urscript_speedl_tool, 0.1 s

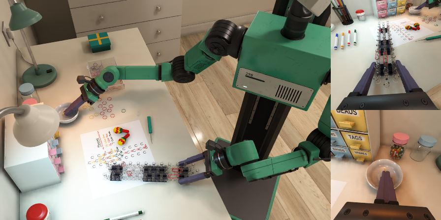R -379 905 798, -76 55 -34, -40 0 91, 0. L 67 909 531, -82 58 2, 2 0 100, 58. Camera 931, 1 74 67, 100 -1 0

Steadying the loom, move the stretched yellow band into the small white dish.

speedl(in_tool([0.000, 0.000, 0.000, 0.00, 0.00, 0.00]), a=5) # right
rq_move(207) # right
speedl(in_tool([0.000, 0.000, 0.000, 0.00, 0.00, 0.00]), a=5) # left
rq_move(102) # left
